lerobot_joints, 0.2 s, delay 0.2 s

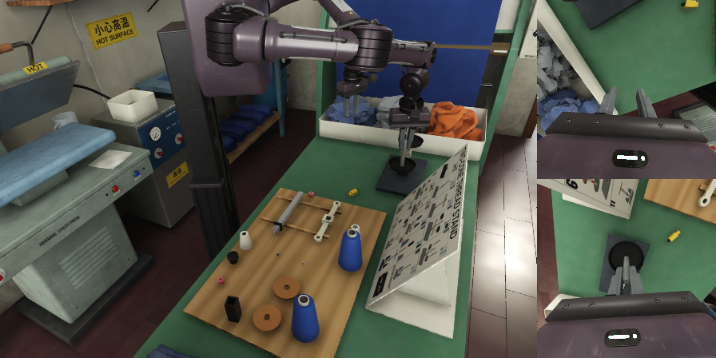R joints 83 4 -105 58 -73 2 58, 550 -11 180, 0 1 -100, -100 5 0, 11. L joints 99 49 -123 114 -64 -5 -82, 408 219 201, 0 0 -100, -81 -59 0, 36. Torso joints 911. Base. Camera 235 -1002 756, -11 81 -57, 99 7 -9
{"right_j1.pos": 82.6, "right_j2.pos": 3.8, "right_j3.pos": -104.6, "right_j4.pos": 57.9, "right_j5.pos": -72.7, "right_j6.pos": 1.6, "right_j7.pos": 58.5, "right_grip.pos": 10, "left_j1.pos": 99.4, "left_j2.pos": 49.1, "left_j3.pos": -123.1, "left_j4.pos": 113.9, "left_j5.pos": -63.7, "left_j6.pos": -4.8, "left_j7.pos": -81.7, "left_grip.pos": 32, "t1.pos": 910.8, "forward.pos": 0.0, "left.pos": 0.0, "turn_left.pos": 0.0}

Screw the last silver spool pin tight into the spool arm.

{"right_j1.pos": 83.3, "right_j2.pos": 3.7, "right_j3.pos": -105.5, "right_j4.pos": 58.6, "right_j5.pos": -72.5, "right_j6.pos": 2.1, "right_j7.pos": 111.5, "right_grip.pos": 32, "left_j1.pos": 99.5, "left_j2.pos": 49.1, "left_j3.pos": -123.1, "left_j4.pos": 113.9, "left_j5.pos": -63.8, "left_j6.pos": -4.8, "left_j7.pos": -81.7, "left_grip.pos": 32, "t1.pos": 909.8, "forward.pos": -0.1, "left.pos": -0.1, "turn_left.pos": 0.0}
